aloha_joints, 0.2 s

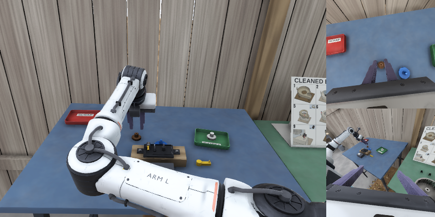R joints 70 40 -18 135 -80 89 45, 334 -54 247, 31 78 -54, 77 -54 -33, 128. L joints 87 95 -74 86 83 -77 -166, 440 658 58, 42 17 -89, 38 -93 0, 27. Torso joints 250. Camera -232 334 520, 84 28 -46, 34 -94 6
[1.520, 1.650, -1.289, 1.504, 1.451, -1.343, -2.903, 0.21, 1.224, 0.698, -0.311, 2.361, -1.394, 1.551, 0.791, 1.00, 0.250]

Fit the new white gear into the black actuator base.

[1.560, 1.604, -1.210, 1.492, 1.424, -1.466, -2.892, 0.21, 1.224, 0.698, -0.311, 2.360, -1.394, 1.551, 0.790, 1.00, 0.249]
